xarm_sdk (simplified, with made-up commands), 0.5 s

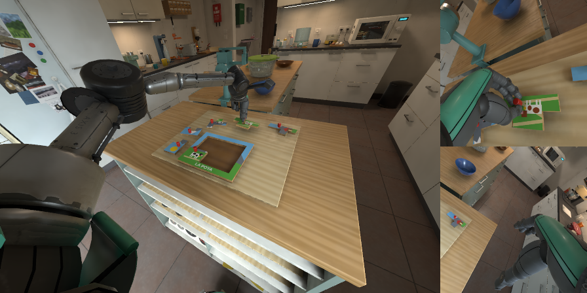R 565 -78 459, 0 0 -100, 100 0 0, 96, tips 15 -12 123, 21 106 124, 4 106 125, -13 107 122, -28 104 102. L 713 284 57, 1 0 -100, -93 -37 -1, 6, tips 15 -35 124, 24 -58 126, 6 -54 125, -10 -40 60, -21 -40 55. Base. Head 31 30. Camera 156 46 381, 64 44 -62, 50 -86 -9
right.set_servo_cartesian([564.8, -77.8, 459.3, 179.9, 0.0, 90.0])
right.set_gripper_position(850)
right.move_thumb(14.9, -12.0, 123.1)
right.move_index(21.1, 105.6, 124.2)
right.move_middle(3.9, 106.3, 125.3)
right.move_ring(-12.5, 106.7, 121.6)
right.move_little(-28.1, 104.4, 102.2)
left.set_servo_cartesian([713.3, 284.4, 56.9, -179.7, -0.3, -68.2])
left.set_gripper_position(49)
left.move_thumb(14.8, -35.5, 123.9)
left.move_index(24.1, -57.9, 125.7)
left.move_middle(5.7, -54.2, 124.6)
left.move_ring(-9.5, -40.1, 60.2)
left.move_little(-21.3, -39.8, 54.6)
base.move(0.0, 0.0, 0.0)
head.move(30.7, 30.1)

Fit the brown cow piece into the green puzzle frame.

right.set_servo_cartesian([564.3, -77.8, 459.5, 179.9, 0.0, 90.0])
left.set_servo_cartesian([660.5, 277.8, 86.2, -179.7, 0.0, -105.7])
left.set_gripper_position(0)
left.move_thumb(15.8, -44.5, 121.4)
left.move_index(22.7, -51.3, 123.9)
left.move_middle(6.4, -51.2, 123.8)
left.move_ring(-10.0, -41.5, 57.2)
left.move_little(-21.2, -41.8, 51.7)
base.move(0.1, 0.0, 0.0)
